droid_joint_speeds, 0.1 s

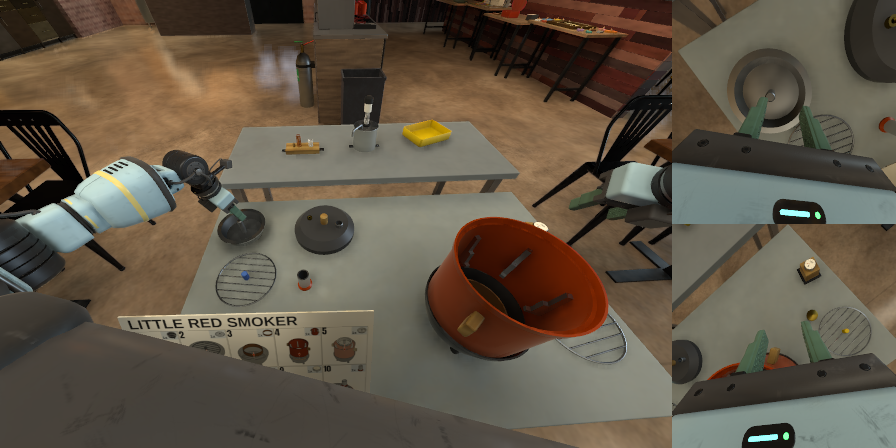R joints 104 68 -66 113 63 -84 -125, 559 -384 340, 55 -11 -83, -21 -98 -1, 47. L joints 83 56 -65 76 -103 69 -9, 595 425 117, 24 -13 -96, -43 -90 1, 45. Torso joints 422. Base. Head 12 49. Camera 183 16 626, 64 14 -76, 21 -98 0

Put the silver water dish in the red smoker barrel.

[0.00, -0.03, 0.00, -0.07, 0.00, 0.01, -0.04, 0.57, 0.06, -0.10, -0.04, -0.22, -0.01, 0.11, -0.16, 0.59, 0.000, 0.000, 0.000, 0.00, 0.00, 0.00]
